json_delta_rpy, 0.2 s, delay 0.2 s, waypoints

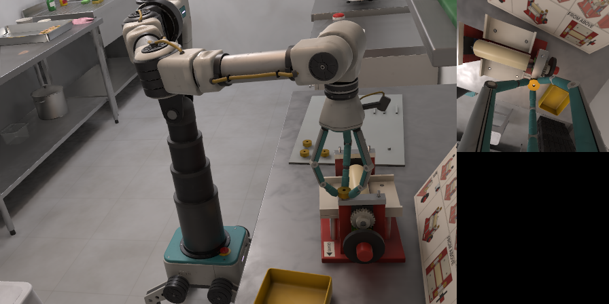R 555 -601 174, -1 0 -100, -14 -99 0, 21, tips 0 -15 199, 16 9 199, -15 8 199. Base. Camera 590 -1459 727, -26 85 -46, 97 22 -13

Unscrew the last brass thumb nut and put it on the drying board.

{"arm": {"position": {"x": -0.7, "y": -2.0, "z": 1.3}, "rotation": {"roll": 0.0, "pitch": -0.5, "yaw": 58.1}, "grip": 0.04, "thumb": {"thumb_x": 0.0, "thumb_y": 11.9, "thumb_z": -3.9}, "index": {"index_x": -15.8, "index_y": -10.3, "index_z": -6.0}, "middle": {"middle_x": 17.3, "middle_y": -6.0, "middle_z": -6.1}}, "base": {"forward": 0.0, "left": 0.3, "turn_left": 0.0}}
